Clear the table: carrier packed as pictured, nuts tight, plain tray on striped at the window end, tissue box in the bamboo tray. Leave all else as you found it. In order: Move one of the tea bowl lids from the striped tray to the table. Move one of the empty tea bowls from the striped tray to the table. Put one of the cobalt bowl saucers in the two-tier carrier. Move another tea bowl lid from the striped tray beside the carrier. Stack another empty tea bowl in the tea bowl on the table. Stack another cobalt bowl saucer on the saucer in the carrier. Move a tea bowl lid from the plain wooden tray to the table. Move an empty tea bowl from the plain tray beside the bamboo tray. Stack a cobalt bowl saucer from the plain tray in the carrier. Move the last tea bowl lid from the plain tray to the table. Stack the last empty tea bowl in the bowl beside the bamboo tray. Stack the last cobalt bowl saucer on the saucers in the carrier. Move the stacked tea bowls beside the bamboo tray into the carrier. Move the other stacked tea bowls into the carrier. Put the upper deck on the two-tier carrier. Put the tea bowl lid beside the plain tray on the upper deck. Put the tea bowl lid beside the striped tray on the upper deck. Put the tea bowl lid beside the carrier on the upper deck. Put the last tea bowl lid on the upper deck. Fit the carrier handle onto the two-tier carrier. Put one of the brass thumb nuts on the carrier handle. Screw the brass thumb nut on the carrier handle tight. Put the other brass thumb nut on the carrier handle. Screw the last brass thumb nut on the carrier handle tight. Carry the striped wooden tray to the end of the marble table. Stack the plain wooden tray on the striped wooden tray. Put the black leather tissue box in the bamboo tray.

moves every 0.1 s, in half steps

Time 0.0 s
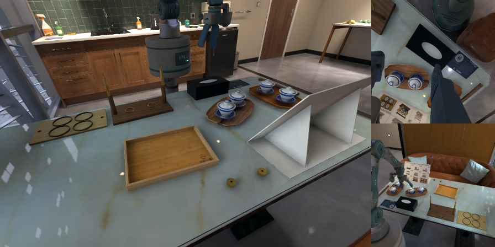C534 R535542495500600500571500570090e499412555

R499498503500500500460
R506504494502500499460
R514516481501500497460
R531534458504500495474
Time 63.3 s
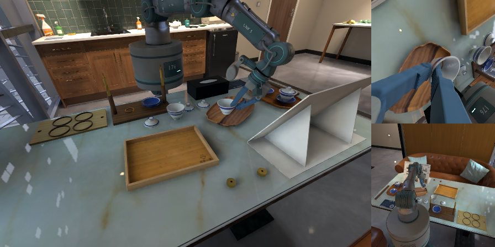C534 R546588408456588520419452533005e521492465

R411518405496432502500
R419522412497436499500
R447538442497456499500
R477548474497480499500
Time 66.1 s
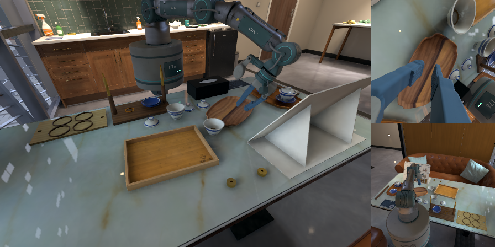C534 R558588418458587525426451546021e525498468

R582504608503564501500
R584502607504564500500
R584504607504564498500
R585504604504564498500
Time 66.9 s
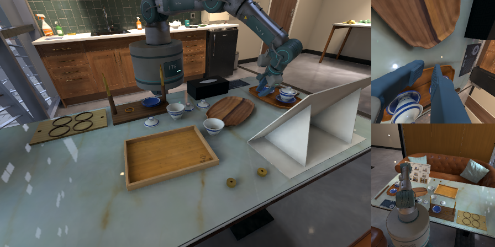C534 R596591461496586552493448585021e535488479

R587502596502564499500
R582502590504560498500
R561502569503548496500
R540500544501532497500
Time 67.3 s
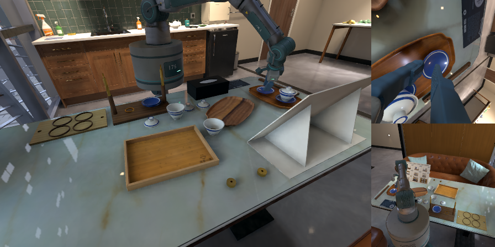C534 R612592478516585550525447581021e539479487

R519498522501516497500
hold
hold
hold
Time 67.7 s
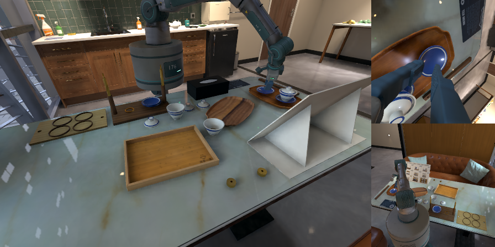C534 R614592479518585550528447580021e540477488

hold
hold
R497498499
R496498497
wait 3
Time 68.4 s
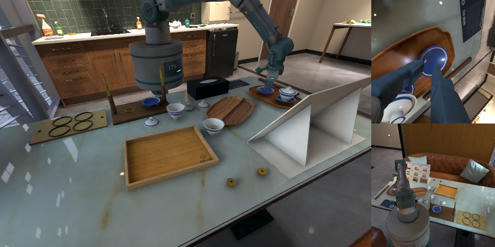C534 R614592479518585550528447580021e540477488

R496508502
R496522502500502500500
R496534502
R496538502498500501500
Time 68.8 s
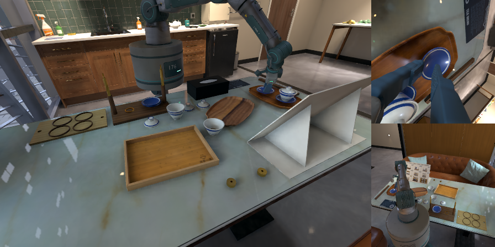C534 R614596479519585550529447579021e540481488

R496532502
R496522502500500500500
R498512501
R498506501
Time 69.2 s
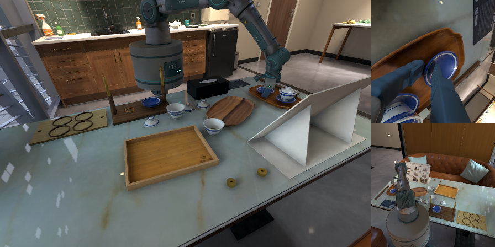C534 R614602479518585550529447580021e541486488

hold
hold
hold
R497498499500500500479
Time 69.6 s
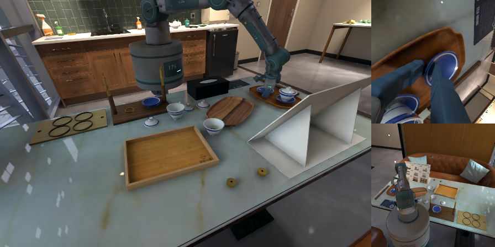C534 R614603479518585550529447580021e541486488

hold
hold
hold
hold
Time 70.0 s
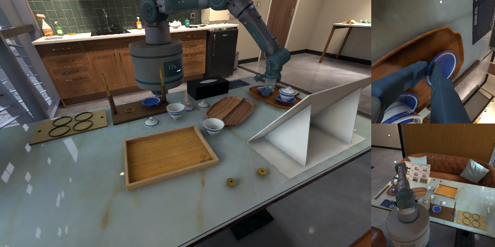C534 R614602480518584551529446579014e541486487

hold
R496496500
R496486500
R496472500
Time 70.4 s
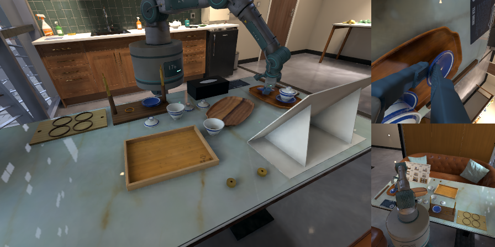C534 R614600480519584551529446579009e541485487

R495458498498500501500
R491442496505500497500
R481432490511500496500
R453430469511500496500
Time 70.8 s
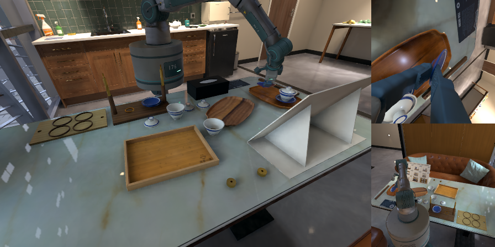C534 R611588478520581555528441576004e538477486

R423436447508500498500
R406442433506500499500
R400446430
R398448431504498500500
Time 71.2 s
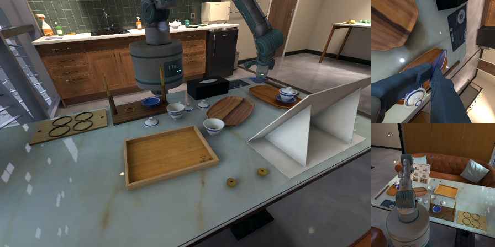C534 R591576464522578558527438574004e527464478

R399448428504498500500
R399450428504500500500
R400448430504500500500
R400448430
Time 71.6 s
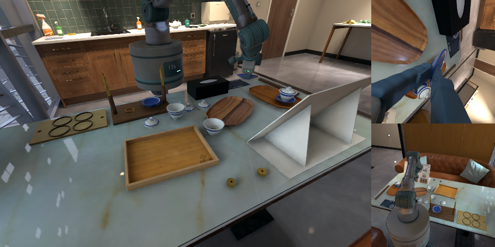C534 R570566449523576560527436572004e513456470

R400450430504498500500
R396454432
R394460433504498500500
R393466438504500500500
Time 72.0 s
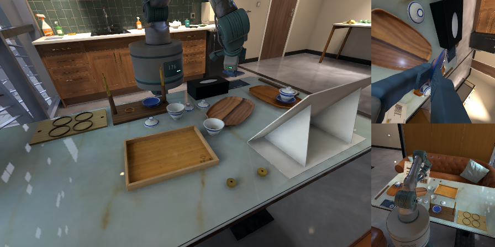C534 R548557434523574563526433570004e499452463

R392474441504500500500
R387482444
R384488448504498500500
R382496451
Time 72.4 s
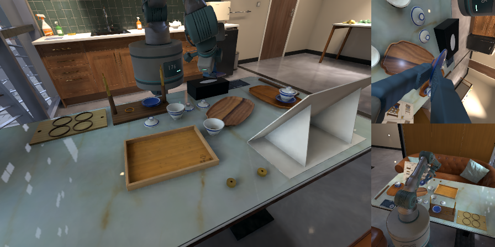C534 R523554422524572565525431568004e486453456

R379502455504500500500
R377506456504500498500
R377508456504500498500
R379510459504498500500
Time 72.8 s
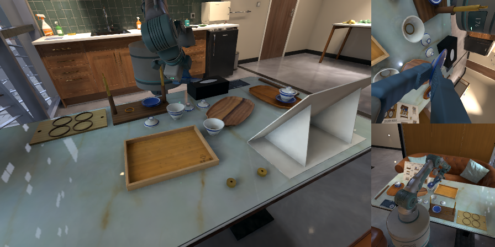C534 R497555412526570567524429566004e471459450

R381510463
R388514475503500501500
R395518492503500501500
R407524513503498501500
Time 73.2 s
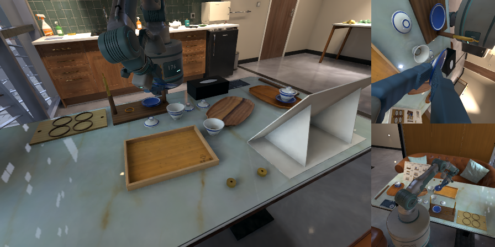C534 R473559408526568568524427564004e458466446

R417530532503498501500
R427536554503500501500
R437540572502500499500
R447546591
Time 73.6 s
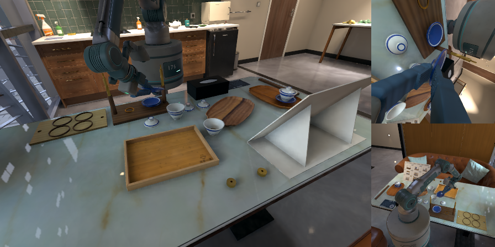C534 R458568420527567570523426563004e449464447

R456552602503498501500
R460552609
R462550605503500501500
R470536583
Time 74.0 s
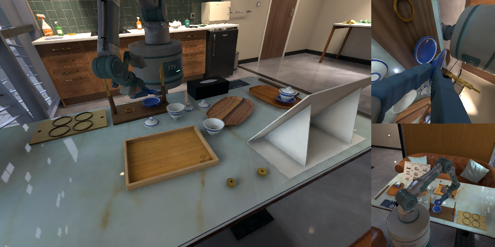C534 R450580442527565571523424561004e442459450

R480524555
R492510527
hold
hold
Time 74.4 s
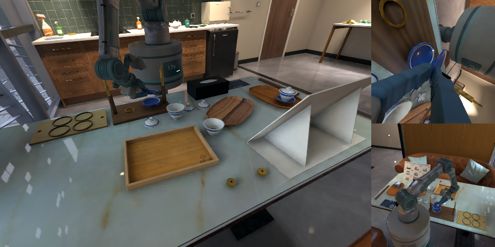C534 R449582447526566571523424561004e440458450

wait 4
R502498504
hold
hold
hold
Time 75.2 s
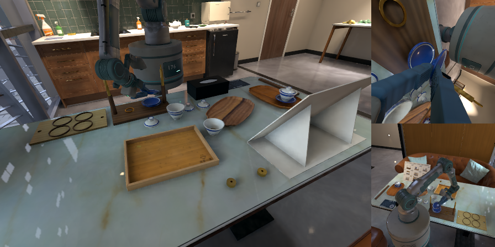C534 R449582447526566571523424561004e441458450

R498512501502500499500
R500528500504500498500
R500540500504500498500
R501540497502500499500
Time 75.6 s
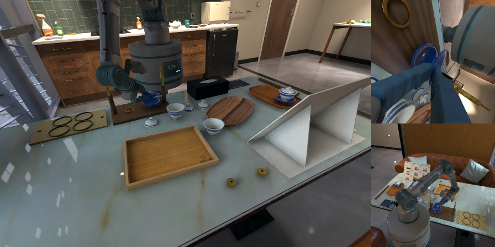C534 R449588447527564572522423560004e440464448

R500528500
R501516502500500500510
R500506504500500500507
hold
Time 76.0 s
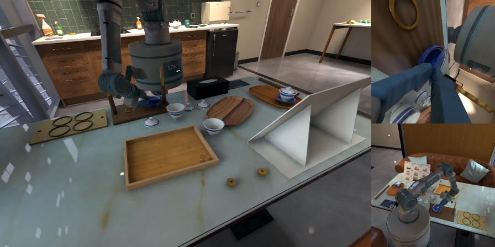C534 R449592447527563573522422559007e440469446

hold
hold
R499498498
R496498493
